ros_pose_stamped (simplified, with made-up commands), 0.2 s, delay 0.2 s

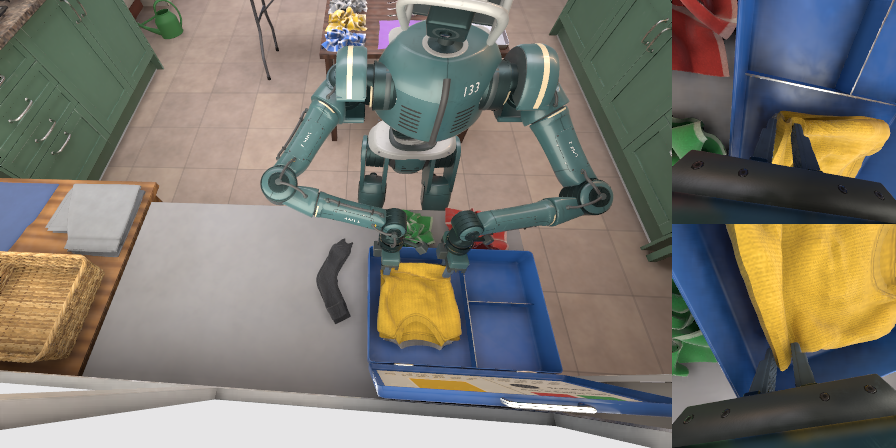R 410 -95 836, 23 0 -97, 97 -1 23, 21. L 410 83 836, 22 -1 -98, 98 0 22, 21. Base. Camera 722 -189 1725, -46 -7 -89, -6 100 -5
right_pose: {position: {x: 0.4096, y: -0.0947, z: 0.8361}, orientation: {x: 0.705, y: 0.700, z: 0.080, w: 0.081}}
right_gripper: {position: 0.0208}
left_pose: {position: {x: 0.4101, y: 0.0828, z: 0.8360}, orientation: {x: 0.703, y: 0.702, z: 0.076, w: 0.081}}
left_gripper: {position: 0.0214}
base: {forward: 0.0000, left: 0.0000, turn_left: 0.000}

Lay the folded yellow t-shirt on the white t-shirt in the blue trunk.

right_pose: {position: {x: 0.4090, y: -0.0947, z: 0.8408}, orientation: {x: 0.706, y: 0.701, z: 0.069, w: 0.068}}
right_gripper: {position: 0.0278}
left_pose: {position: {x: 0.4100, y: 0.0828, z: 0.8401}, orientation: {x: 0.705, y: 0.703, z: 0.064, w: 0.068}}
left_gripper: {position: 0.0285}
